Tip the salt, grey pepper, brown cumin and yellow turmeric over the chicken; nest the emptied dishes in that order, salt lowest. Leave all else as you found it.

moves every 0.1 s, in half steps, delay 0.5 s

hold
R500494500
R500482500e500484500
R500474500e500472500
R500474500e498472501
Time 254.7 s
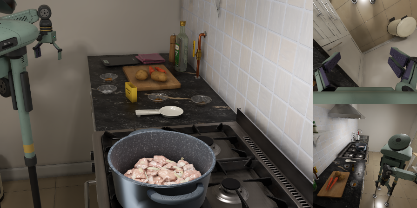C523 R359646742500600500404500530120e279612711

R500488500e498486501
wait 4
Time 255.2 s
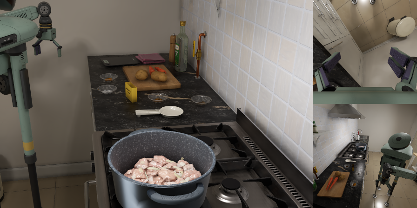C523 R359642742500600500404500530120e279608711

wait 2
B500500499
B501500495
B502501488
B503502481
B503502474
B504502466
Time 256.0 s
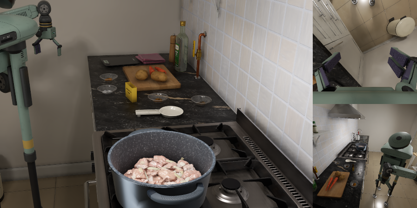C523 R359641742500600500405500530120e279607711

B505503460
B507504454
B507504450
B508504443
B509504438
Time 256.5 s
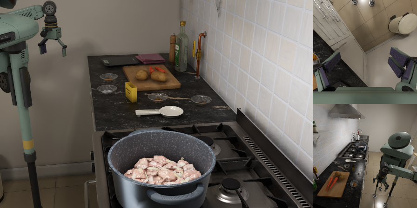C523 R368641740500600500407500536120e284607715

B509505435
B510505430
B510505428
B510505424
B510505424
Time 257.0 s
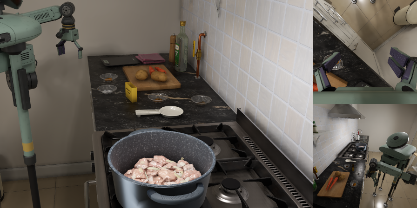C523 R394641733500600500416500554120e305607724

B511506422
B512506420
B512506420
B511505420
B510505423
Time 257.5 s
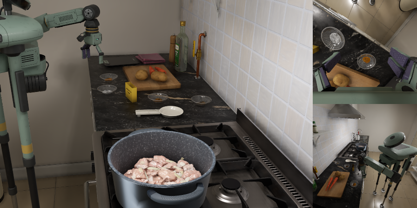C523 R429641712500600500436500577120e345607730

B511505423
B511505427
B510505429
B509505431
B508505437
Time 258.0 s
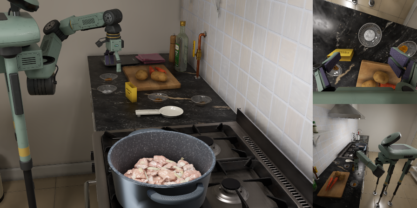C523 R457641681500600500462500593120e382607724

B508504441
B508504446
B507504452
B506503458
B505502464
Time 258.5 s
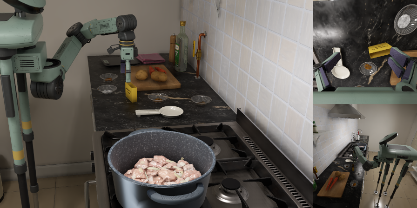C523 R471641652500600500486500599120e407606713

B504502471
B503502477
B502502483
B501501490
hold
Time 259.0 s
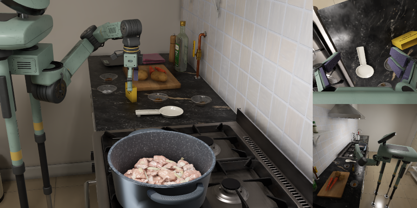C523 R478641625500600500506500600120e429606696

hold
hold
hold
hold
B506497500
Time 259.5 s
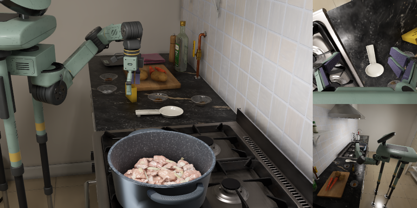C523 R478641618500600500512500599120e434607692

B518491500
B527487500
B525487500
B514493500
hold
hold
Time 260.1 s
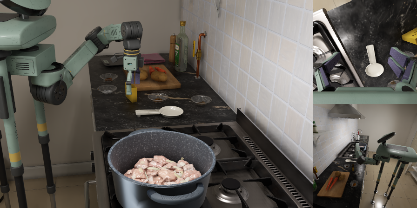C523 R479640618500600500512500599120e435607691

hold
hold
hold
hold
B500499502
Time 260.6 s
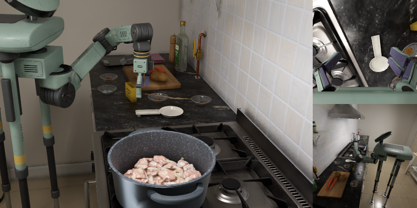C523 R488641611500600500512500599120e444607685

B500495511
B499489526
B499482541
B499477553
B500473562
B500472566
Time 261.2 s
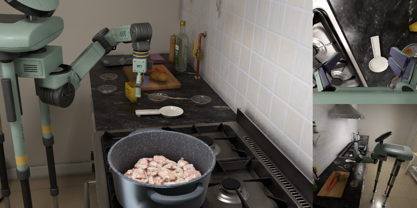C523 R488641612500600500511500599120e443607686

B499471569
B499472564
B499475558
B500479550
B500484537
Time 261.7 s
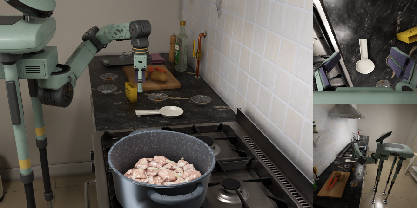C523 R486641630500600500490500599120e426607692

B500490523
hold
hold
R499500503500498500500 B500500500
R495502507500488500500
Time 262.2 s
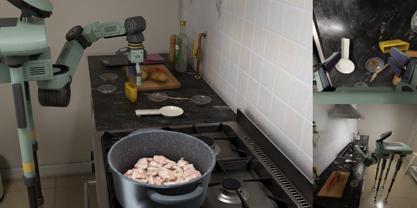C523 R480641645500600500470500596120e411607695

R489504513500474500500
R482506521500460500500
R478508527500448500500
R477510530500442500500e457498500
R477510533500440500500e463510503
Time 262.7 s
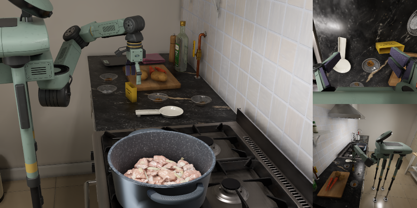C523 R479641648500600500464500593120e406606695

R477510533500440500500e462510502
R474508532500440500500e467520506
R474508532500438500500e465514502
R474510532501438502500e458496493
R474510532501438502500e457496491
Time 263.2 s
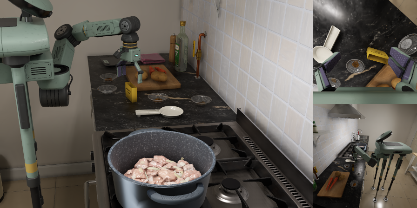C523 R473643655500600500424500565120e395606695

R476510531500440500500e461506495
R477510533500440500500e464508496
R475510534500438500500
R474508532500440500500e463502490
R474508532500438500500e466506491
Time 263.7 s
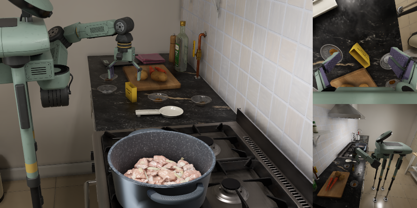C523 R467645663500600500402500517120e387608695

R476510531500440500500e469508492
R476510531500438500500
R476508531500438500500
R474508532501440502500e470504491
R475510534500440500500e474518498
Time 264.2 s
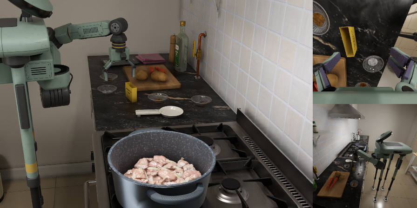C523 R459648673500600500411500454120e374609692

R477510533500440500500e472506490
R474510532501438502500e469488480
R476508528500442500500e474496484
R480508526500450500500e478502489
R484506522500462500500e484500490
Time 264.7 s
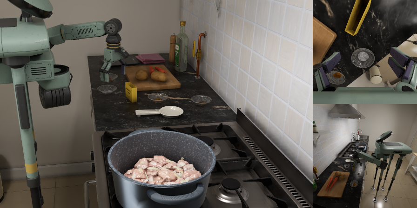C523 R452651682500600500451500413120e365611689

R485504519501478502500
R486504516
R492504511500500500500
R497502506
hold
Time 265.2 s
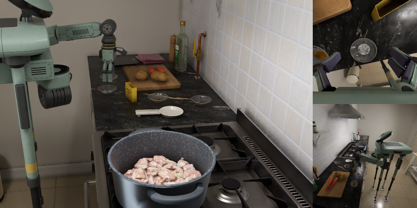C523 R447653689500600499497499400120e359610686

hold
hold
R495518494500500500489
R489536488
R490546489
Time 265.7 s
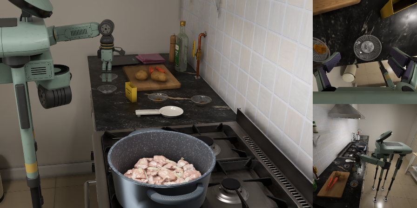C523 R444654692500600499503499400120e356611685

R496548493
R499538498
R500524500
R500510500
hold
R500500500
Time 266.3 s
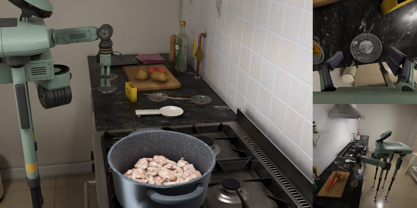C523 R443662690500600500503500400109e353615685

R500500500500500500481
hold
hold
hold
hold
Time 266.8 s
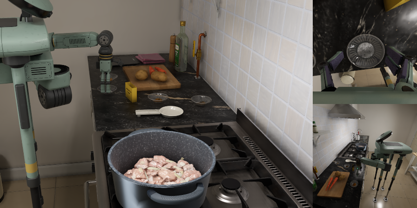C523 R443667690500600499503499400109e353616686

hold
R500494500500500500495
R500484500
R500474500
R500464500
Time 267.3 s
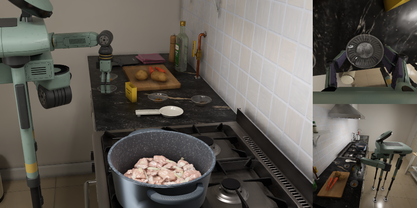C523 R443666690500600499503499400093e353616686

R500462500
R500468500
R500480500
hold
R500498500
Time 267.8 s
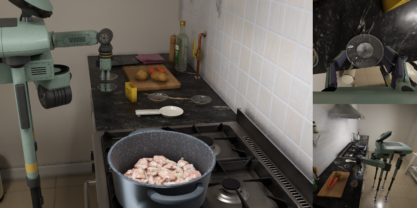C523 R443662690500600499503499400093e354614685

hold
hold
R504482486
R510462472e513488502
R519448458e527484508
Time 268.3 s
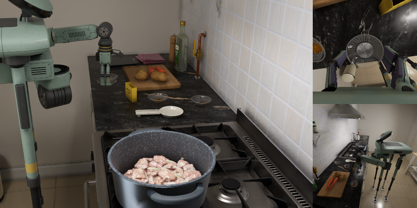C523 R443656690500600499503499400093e354612684

R531440447500500500500e542484516
R547442439e565490529
R559454435e585496537
R571466433e601496537
R577478435e608500534
R579486436500502500500e605490519
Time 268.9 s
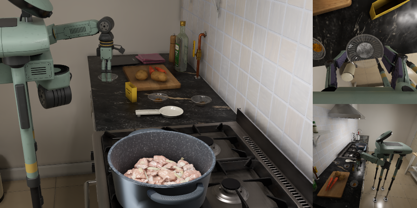C523 R446647683500600500503500400093e357610685

R581490435e603484507
R577490432e603490502
R573490428e597484492
R565490421
R558488413
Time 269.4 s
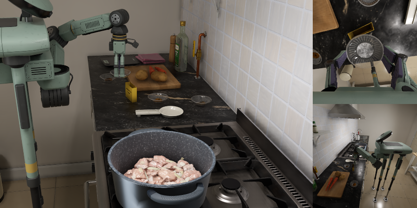C523 R464637665499600500503500400093e381608694

R551488408e591488475
R544488407e591498475
R538488405499502498500e589498467
R530486403e583496461
R525486401e586502457
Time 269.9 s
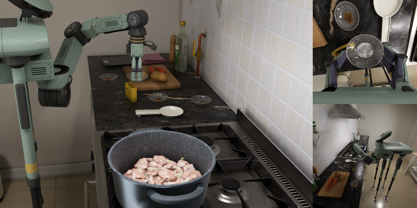C523 R485634642499600500503500400093e414599689

R523486398e585502451
R518488398e574494443
R514488398e574500439
R513486396e568498432
R514486398e556488426
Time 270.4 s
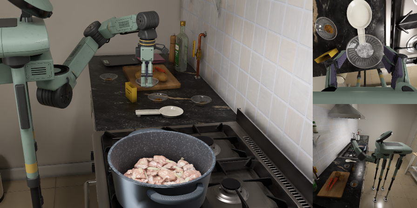C523 R495630615500600501502501400093e439599679

R514486398499502498500e560500421
R514486398e556502418
R514488398e543492414
R514488398e530486412
R513486396e536500404
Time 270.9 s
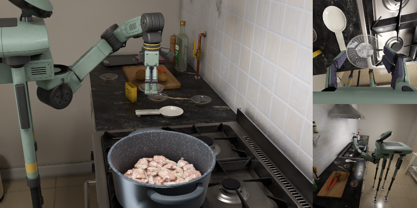C523 R499627589499600500502500400093e456598665

R514486398e535512403
R514490398e525506397
R516490397499502498500
R515488399499502489500
R516488397499500480500
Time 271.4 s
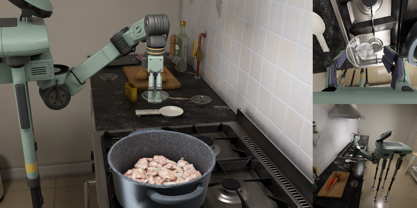C523 R502623560500600501501501400093e470596640

R517490399499500471500
R518490400499502469500e481494417
R516490410499502469500e483500425
R514494427499500473500e483502441
R511494451499500480500e487502462
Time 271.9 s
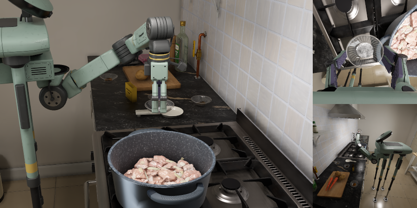C523 R506620531504600501500501400093e475596611

R507494471498500488500
R508498485498500492500
R504500491
R501500497501500497500
hold
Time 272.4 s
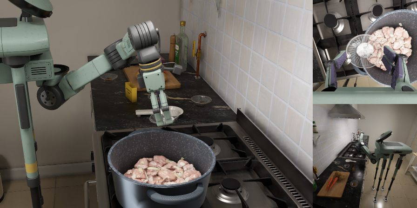C523 R510618506529596501500501400093e469595586

hold
hold
hold
hold
R502498483501500493500
